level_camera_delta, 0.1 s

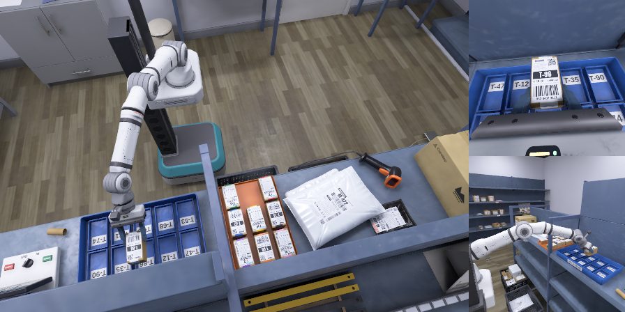R -365 999 202, 15 70 -69, -98 0 -21, 57. Base. Camera 1112, -1 88 48, 100 1 0

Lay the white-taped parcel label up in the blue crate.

R507500487499500500495 B500500500
